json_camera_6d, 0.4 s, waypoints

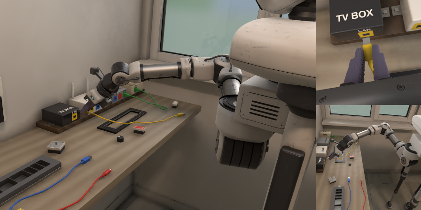R -276 18 1136, -66 56 50, 40 -30 87, 14. Base. Camera 519, 8 -93 -35
{"arm": {"position": [-0.276, 0.018, 1.136], "rotation": [-0.636, -0.771, 0.025, 0.396, -0.299, 0.868], "gripper": 0.014}, "base": [0.000, 0.000, 0.000]}

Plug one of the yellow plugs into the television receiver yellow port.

{"arm": {"position": [-0.285, 0.042, 1.143], "rotation": [-0.607, -0.792, 0.068, 0.458, -0.279, 0.844], "gripper": 0.000}, "base": [0.000, 0.000, 0.000]}
